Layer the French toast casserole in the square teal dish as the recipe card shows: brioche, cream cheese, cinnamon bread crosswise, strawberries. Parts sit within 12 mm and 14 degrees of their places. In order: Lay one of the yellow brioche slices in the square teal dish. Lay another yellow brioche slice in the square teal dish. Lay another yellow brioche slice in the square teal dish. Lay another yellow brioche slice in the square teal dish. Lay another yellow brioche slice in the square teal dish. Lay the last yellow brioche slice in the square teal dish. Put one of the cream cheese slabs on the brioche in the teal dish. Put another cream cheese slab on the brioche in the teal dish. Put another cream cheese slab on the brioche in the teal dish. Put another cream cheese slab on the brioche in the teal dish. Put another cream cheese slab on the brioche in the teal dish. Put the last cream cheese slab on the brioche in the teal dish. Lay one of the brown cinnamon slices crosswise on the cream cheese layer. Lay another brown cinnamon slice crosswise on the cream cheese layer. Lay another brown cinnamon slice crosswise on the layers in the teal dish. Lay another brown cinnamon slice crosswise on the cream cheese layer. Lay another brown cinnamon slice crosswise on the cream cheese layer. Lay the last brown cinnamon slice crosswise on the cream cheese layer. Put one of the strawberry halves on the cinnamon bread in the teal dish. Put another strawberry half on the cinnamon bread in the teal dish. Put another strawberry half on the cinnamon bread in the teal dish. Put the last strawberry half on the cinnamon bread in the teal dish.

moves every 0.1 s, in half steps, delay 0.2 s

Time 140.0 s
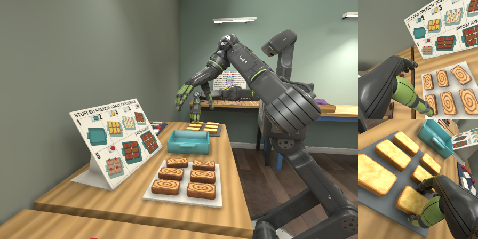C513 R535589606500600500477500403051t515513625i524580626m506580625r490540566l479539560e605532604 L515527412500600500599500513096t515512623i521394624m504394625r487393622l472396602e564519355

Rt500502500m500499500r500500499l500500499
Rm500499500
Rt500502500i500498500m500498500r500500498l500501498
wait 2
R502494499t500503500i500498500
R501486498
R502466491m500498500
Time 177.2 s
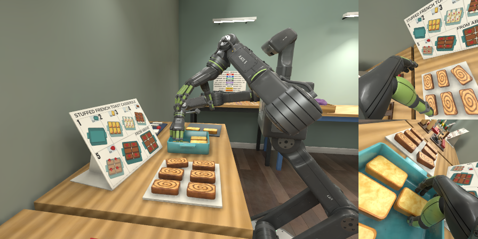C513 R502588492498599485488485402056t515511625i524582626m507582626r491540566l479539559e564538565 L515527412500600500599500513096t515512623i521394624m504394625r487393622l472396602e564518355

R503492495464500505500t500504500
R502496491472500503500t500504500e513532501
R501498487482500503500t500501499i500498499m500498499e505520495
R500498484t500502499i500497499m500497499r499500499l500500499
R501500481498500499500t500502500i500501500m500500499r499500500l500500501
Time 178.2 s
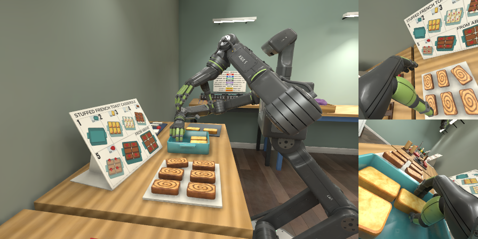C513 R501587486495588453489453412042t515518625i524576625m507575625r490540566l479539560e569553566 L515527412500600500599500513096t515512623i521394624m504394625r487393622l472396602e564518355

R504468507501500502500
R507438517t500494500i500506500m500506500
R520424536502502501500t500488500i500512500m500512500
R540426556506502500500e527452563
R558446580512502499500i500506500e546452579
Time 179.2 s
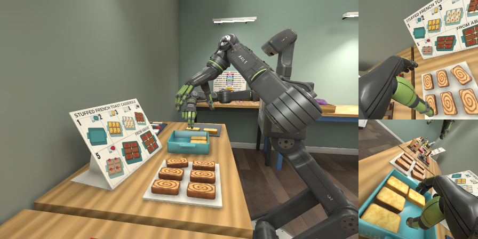C513 R520569513494595468485468407066t515506625i524587625m507587625r490540566l478539560e584538590 L515527412500600500599500513096t515512623i521394624m504394625r487393622l472396602e565519355

R579500603523504494500
R581504603523504494500
R579512601523504494500e589476532
R573520594519504495500
R553532569514502496500
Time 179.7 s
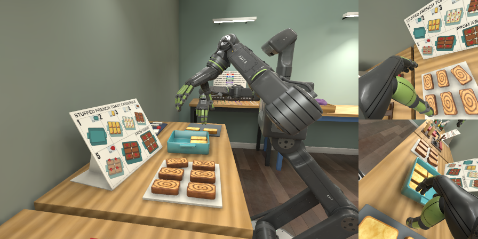C513 R543570541497600491479490403066t515506625i524587625m507587625r490540566l478539560e609531605 L515527412500600500599500513096t515512623i521394624m504394625r487393622l472396602e565519355

R534542541508500498500
R515528517
R503508505501500498500
hold
hold
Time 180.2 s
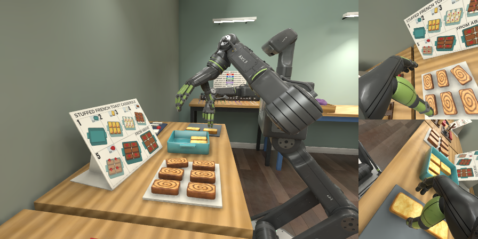C513 R553578555499600499477499403066t515506625i524587625m507587625r490540566l478539560e624530609 L515527412500600500599500513096t515512623i521394624m504394625r487393622l472396602e565519355

R502522501
R501546504502498499500
R501550502
R500542500
R502524499
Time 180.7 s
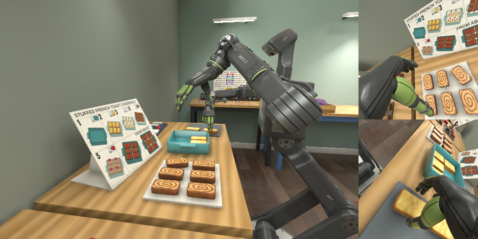C513 R553584555500600500478500402066t515506625i524587625m507587625r490540566l478539560e623531608 L515527412500600500599500513096t515512623i521394624m504394625r487393622l472396602e564519355

hold
hold
Rt500506500i500494500m500494500
Rt500512500i500488500m500488500
Rt500506500i500493500m500493500
Ri500499500m500499500r500500499l500500499
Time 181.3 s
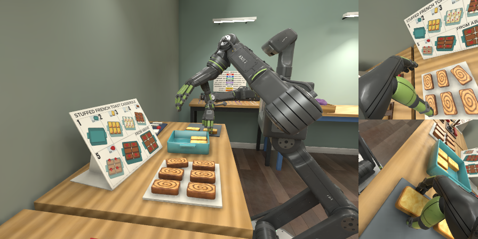C513 R553589555500600500478500402064t515507625i524586625m507586625r490540566l478539560e623533608 L515527412500600500599500513096t515512623i521394624m504394625r487393622l472396602e564519355

Rt500501500i499500500m500501500r500501498l500500498
Ri500499500m500499500
hold
Rt500502500r500500499l501500499
Ri500499500
Rt500503500i500498500m500499500
R501498502m500498500r500500499l500500499
Rt500503500
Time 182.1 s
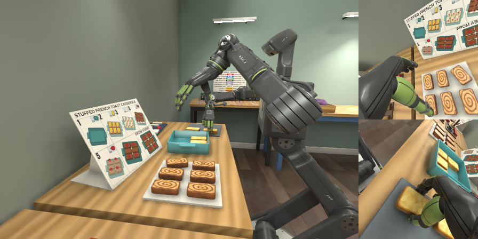C513 R553589555500600500478500402050t515514625i524579625m507579625r490541564l479539558e623533608 L515527412500600500599500513096t515512623i521394624m504394625r487393622l472396602e565519355

R502498501i500498500r500500499
Rt500503500m500498500
Ri500498500
Rt500504500i500498500m500498500
Rm500498500
Rt500504499
Ri500497499m500497499
hold
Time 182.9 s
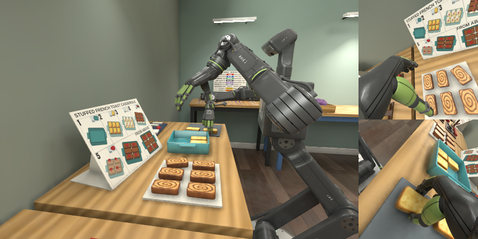C513 R553589556500600500478500402044t515517625i524576626m507576626r490540563l479539557e623533608 L515527412500600500599500513096t515512623i521394624m504394625r487393622l472396602e565519355

Ri500497500
R500494500t500503500
R500488500
R499468496
R492446492
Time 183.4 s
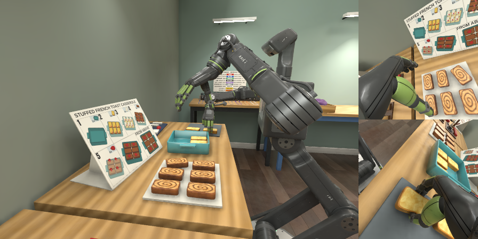C513 R553588556500600500478500402042t515518624i524575625m507575625r490540563l479539557e623533608 L515527412500600500599500513096t515512623i521394624m504394625r487393622l472396602e565519355

R472432472m500498500e464480495
R450432451498498499500t500502500e432482487
R431446436499496498500r500500501e409486477
R420462424500496500500l500500501e395492464
R416476419500494500500i500499500e392494452
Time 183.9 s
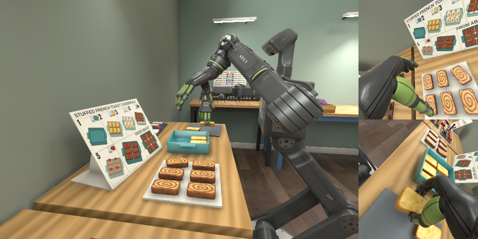C513 R544573548500600500479500402042t515517625i524574626m507575625r490540563l479539557e615529607 L516527412500600500599500513096t515512623i521394624m504394625r487393622l472396602e565518355

R416484419501494502500r500500501e393492441
R416488419501496502500e400492434
R418494418499496502500e406496426
R421500420499496502500m500499500e417500423
R425506429501496502500l501500501e429502421
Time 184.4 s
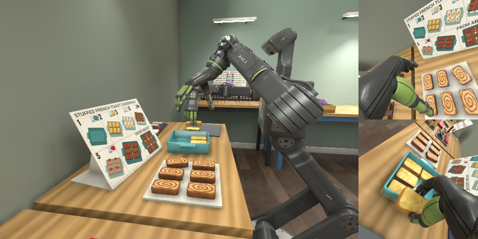C513 R520568526501600500484500401042t515517625i524575626m507575625r490540564l478539558e585527593 L515528412500600500599500513096t515512623i521394624m504394625r487393622l472396602e565518355

R445520448e450510437
R467526468499498502500e470512458
R486520487e489508482
Re497506495
hold
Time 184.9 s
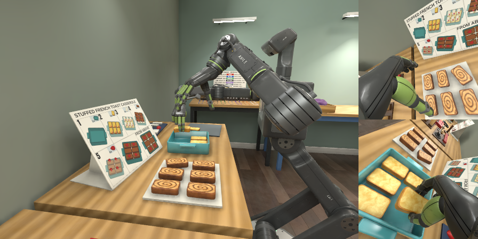C513 R505572511501600500487500401043t515517625i524575626m507575625r490540564l479539558e568528575 L515527412500600500599500513096t515512623i521394624m504394625r487393622l472396602e564518355

R502498501501500502500
hold
R502500501
R502518501
R503538503
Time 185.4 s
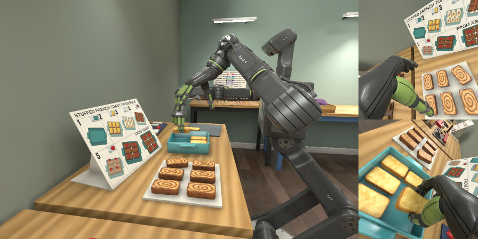C513 R504573510500600500487500401043t515517625i524575626m507575625r490540564l479539558e568529574 L515527412500600500599500513096t515512623i521394624m504394625r487393622l472396602e565518355

R503554503501500502500
R502558501
R502550501
R502536501t500502500
R502518501t501500500i500502500m500501500r500500501
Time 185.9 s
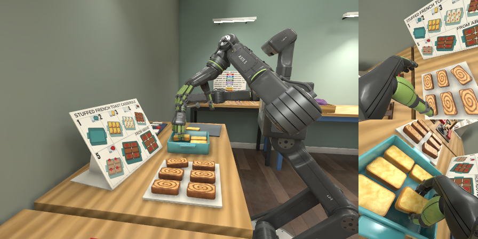C513 R504586511500600500487500401043t515517625i524575626m507575625r490540564l479539558e568535574 L515527412500600500599500513096t515512623i521394624m504394625r487393622l472396602e565518355

Rt500496500i500506500m500506500l500500501
Rt500493500i500509500m500509500r500500502
Rt500494500i499508500m499508500r500500501
Rt500495500i500504500
Rt500498500m500501500
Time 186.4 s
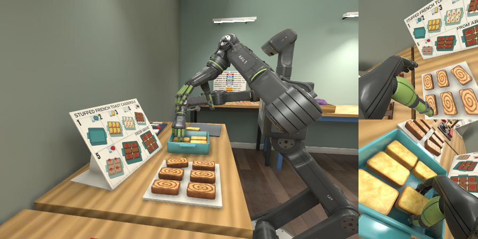C513 R504590511499600500487500401055t515512625i524582626m507582625r490540566l479539559e569538574 L515527412500600500599500513096t515512623i521394624m504394625r487393622l472396602e565518355

hold
R502496501502500499500
R502492501516500498500e486472485
R502488499530500496500t500504500i500496500m500495500
R502486499536500497500
R502490501538498496500i500496500m500495500
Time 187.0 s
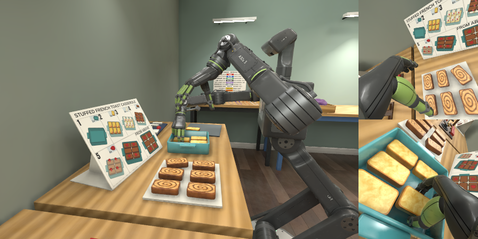C513 R504589511500600505487505401061t515509625i524584626m507584625r490540566l479539559e568536572 L515527412500600500599500513096t515512623i521394624m504394625r487393622l472396602e565518355

R503490505534498497500t500504500i500497500
R503490510528500497500t500502500r500500499
R504494515516500498500t500503499m500498499r500500498l500500498
R505498517t500499500m500499500r500500501l501500500
Rt500501500r500500501l500500501
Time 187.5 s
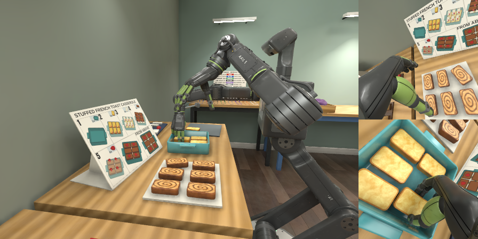C513 R504587513504593537488537408050t515514625i524579626m506579626r490540566l479539559e562526563 L515528412500600500599500513096t515512623i521394624m504394625r487393622l472396602e565518355

R503498505500500500500l500500501
hold
R502498501
R502494499t500499500
R503470495
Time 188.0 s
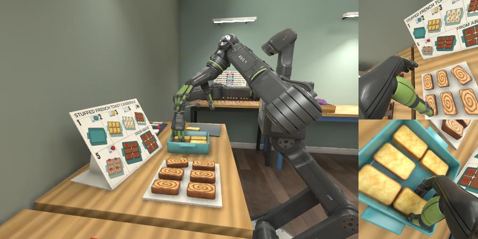C513 R505587515505592539489539409047t515516625i524579626m506578625r490540566l479539560e562526564 L515527412500600500599500513096t515512623i521394624m504394625r487393622l472396602e565518355

R503440495t500494500i500505500m500506500e501464498
R510422514496502501500t500491500i500508500m500509500e511458518
R521422546490504501500e527464549
R534448588482508503500
R544478619474512503500
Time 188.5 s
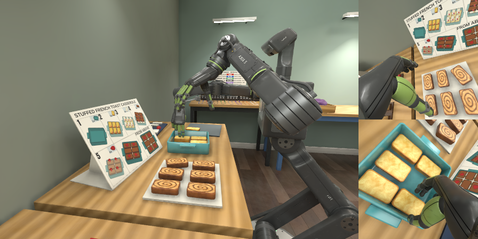C513 R505576515504592538488538408057t515511625i524583626m506583626r490540566l479539560e563520565 L515528412500600500599500513096t515512623i521394624m504394625r487393622l472396602e565518355

R550496632470514504500
R549502630470512506500e598532596
R547508624472512505500e600528579
R545516614474512505500e593530560
R532534582482508503500
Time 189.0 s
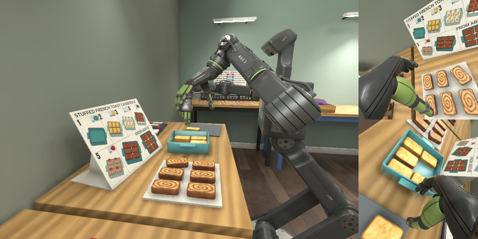C513 R516570542503598518478518404065t515507625i524587626m506587625r490540566l479539560e585523593 L515527413500600500599500513096t515512623i521394624m504394625r487393622l472396602e564518355

R519544547490504503500
R507530519496502501500
R503510503
hold
R502498499
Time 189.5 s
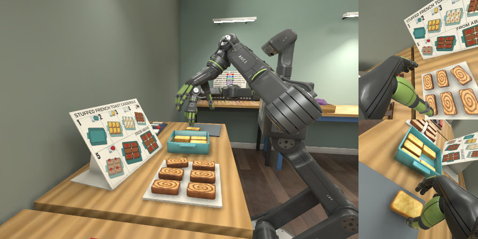C513 R524578564500600500471500404065t515507625i524587626m506587625r490540566l479539560e601530602 L515527412500600500599500513096t515512623i521394624m504394625r487393622l472396602e564519355

R502500499
R504520499
R505540497
R503546497500498500500
R504540499
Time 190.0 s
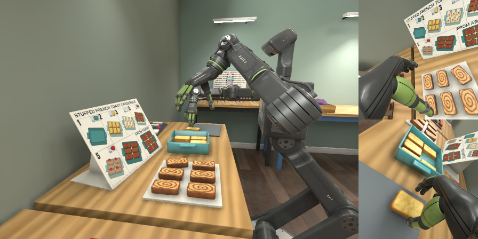C513 R524580563500600500471500404065t515507625i524587626m506587625r490540566l479539560e601531602 L515527412500600500599500513096t515512623i521394624m504394625r487393622l472396602e565519355

R502524501
R502506501
hold
Rt500506500i500495500m500494500
R502498499t500512500i500489500m500489500
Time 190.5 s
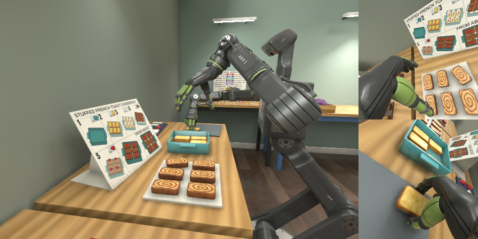C513 R524589563500600500471500404065t515507625i524587626m506587625r490540566l479539560e601535601 L515527412500600500599500513096t515512623i521394624m504394625r487393622l472396602e564519355

hold
Rt500502500i499500500m500499500r500500499
Rt500502499i499500499m500499499r500500498l500500499
Rm500498499l500500498
hold
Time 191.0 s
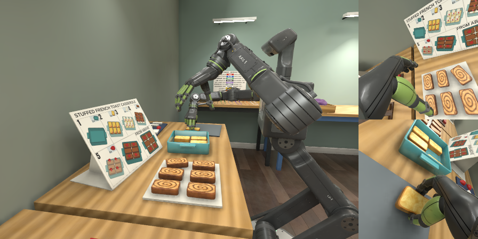C513 R524589563500600500471500404049t515515625i524579626m507579626r490540566l478539559e601535601 L515527412500600500599500513096t515512623i521394624m504394625r487393622l472396602e565519355

Rm500498500r500500499
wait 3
R502494499
R502486499
R501466498e496478501
R497448488e494472500
R488434462500496500500
